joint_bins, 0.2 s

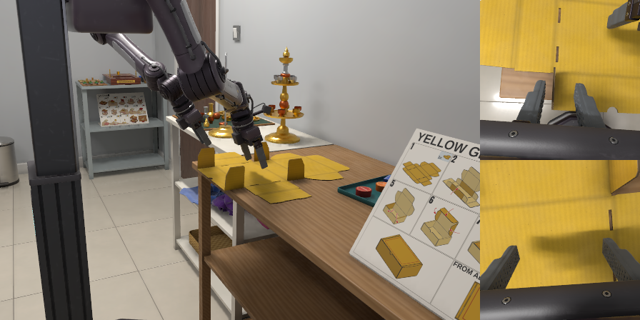R joints 24 1 -58 64 -7 -67 65, 491 50 56, 34 -3 -94, -2 -100 3, 100. L joints 13 59 -73 114 5 -51 77, 372 189 100, 51 -4 -86, -3 -100 4, 34. Torso joints 925. Base. Camera -160 -1137 456, 43 86 -28, 90 -44 2

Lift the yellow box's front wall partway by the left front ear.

130 122 124 107 133 142 127 232 128 125 114 127 166 122 104 79 128 128 128 128
